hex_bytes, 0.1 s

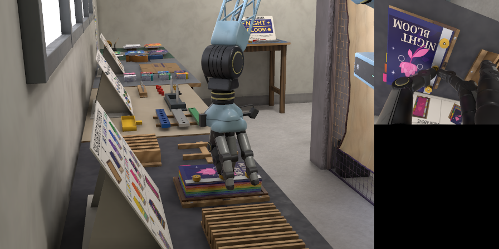R 84 439 1202, 0 100 0, 38 0 -92, 0, tips 0 -13 173, 30 108 170, 0 10 175, -30 95 176. Camera 526, -1 26 97, 100 2 0

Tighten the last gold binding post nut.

7F880280080D801A9DFFF800800800800800800800800800800800800
